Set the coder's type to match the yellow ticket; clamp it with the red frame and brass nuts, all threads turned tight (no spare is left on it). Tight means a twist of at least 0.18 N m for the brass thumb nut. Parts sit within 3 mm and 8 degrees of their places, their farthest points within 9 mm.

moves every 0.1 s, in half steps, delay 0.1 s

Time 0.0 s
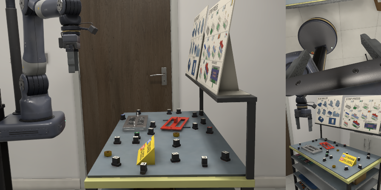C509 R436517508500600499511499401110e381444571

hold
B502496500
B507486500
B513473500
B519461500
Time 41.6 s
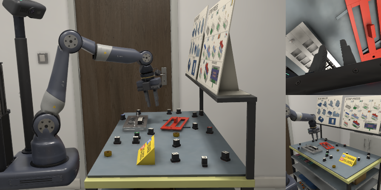C509 R513564582519598504589484457031e422488555

R593476560521554475500
R594482561525554475500
R593492560528552474500
R593498560530552475500
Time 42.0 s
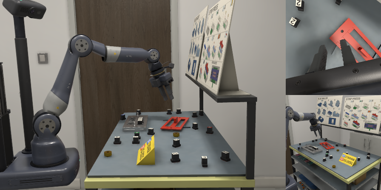C509 R533560596539592508561481423031e431492561

R593506560533550477500
R591516559535546478500
R583530548529538480500
R570544527518524487500
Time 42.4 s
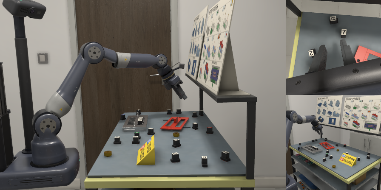C509 R553562609556582512527495404031e442500568

R556548510511510492500
R546544500
R537536495501500498500
R526528494
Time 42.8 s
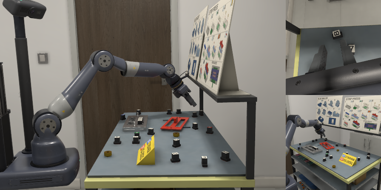C509 R565572612561578513520500402031e452509572

R515516497
R505504498
hold
hold
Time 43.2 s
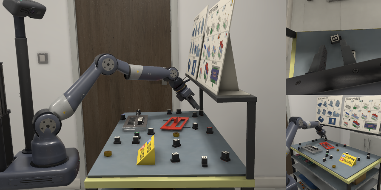C509 R569575611561578512520500402031e456513572

hold
hold
hold
R496498498
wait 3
R513510498
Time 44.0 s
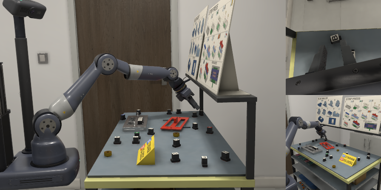C509 R569575611561578512520500402031e456513572

R524522497
R525526496
R518516496
R508506498
